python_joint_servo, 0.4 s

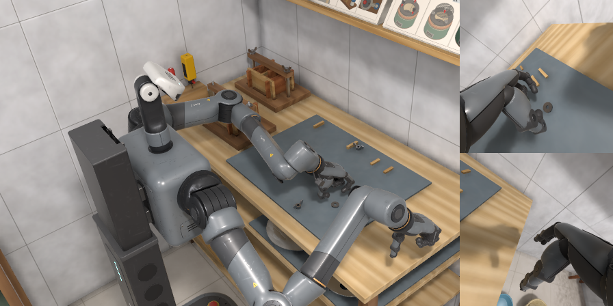R joints -10 57 30 119 55 -86 18, 465 -522 120, 0 0 -100, 98 -20 0, 90, tips 16 -8 123, 28 97 126, 6 101 125, -13 41 67. L joints 84 14 -82 97 44 -86 96, 501 -194 55, 2 2 -100, -99 13 -1, 23, tips 17 -19 108, 26 -73 109, 6 -44 75, -13 -40 67. Torso joints 542. Base. Camera -337 -1099 1163, 38 70 -60, 83 -55 -12
right.servo_j([-0.166, 0.996, 0.531, 2.081, 0.968, -1.493, 0.306])
right.gripper.move(0.090)
right.move_thumb(0.016, -0.008, 0.123)
right.move_index(0.028, 0.097, 0.126)
right.move_middle(0.006, 0.101, 0.125)
right.move_ring(-0.013, 0.041, 0.067)
left.servo_j([1.460, 0.248, -1.435, 1.700, 0.768, -1.495, 1.678])
left.gripper.move(0.023)
left.move_thumb(0.017, -0.019, 0.108)
left.move_index(0.026, -0.073, 0.109)
left.move_middle(0.006, -0.044, 0.075)
left.move_ring(-0.013, -0.040, 0.067)
torso.move(0.542)
base.move(0.000, 0.000, 0.000)

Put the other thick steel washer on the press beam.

right.gripper.move(0.091)
right.move_index(0.029, 0.101, 0.125)
right.move_ring(-0.013, 0.040, 0.066)
left.servo_j([1.398, 0.227, -1.496, 1.666, 0.694, -1.433, 1.704])
